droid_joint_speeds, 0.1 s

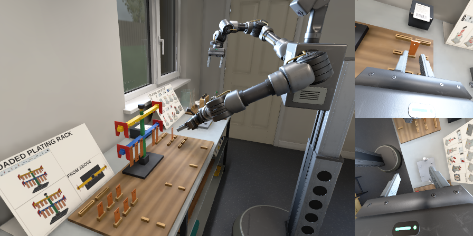R joints 130 44 -125 86 -68 44 50, 561 -339 477, 4 38 -92, 100 -8 1, 76. L joints 61 10 -100 74 -9 -63 107, 680 37 117, 82 -1 -57, -1 -100 0, 31. Torso joints 850. Base. Camera 260 1186 654, 33 -87 -36, -93 -36 1

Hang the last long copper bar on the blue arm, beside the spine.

[0.00, -0.01, 0.00, -0.01, 0.00, 0.00, -0.01, 0.31, -0.01, -0.14, -0.05, -0.47, 0.09, 0.33, -0.05, 0.63, 0.000, 0.000, 0.000, 0.00]
